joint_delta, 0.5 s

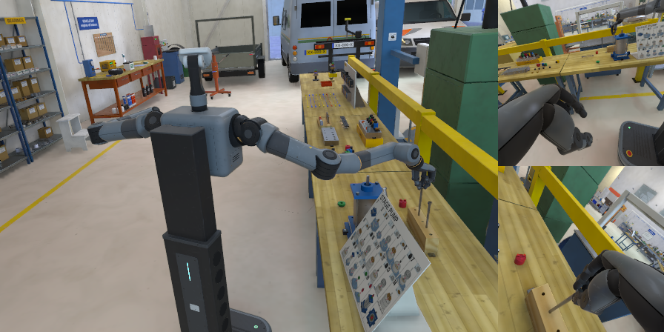R joints -8 67 17 64 60 -45 9, 417 -816 218, 8 -7 -99, 78 -62 10, 3, tips 17 36 123, 24 55 124, 6 57 124, -13 40 64. L joints -39 77 34 118 124 -77 -37, 335 380 283, -33 -27 -91, -65 76 0, 15, tips 17 -24 124, 25 -69 125, 6 -44 75, -13 -40 67. Torso joints 802. Base. Camera -1135 -792 933, 83 41 -38, 42 -90 -7

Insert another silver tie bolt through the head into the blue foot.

R462552553545531443519497t504529487i499485493m500485492r500500495 L500500498500499501499501t500500500i500500500m500500500r500500500 T501 B500500500
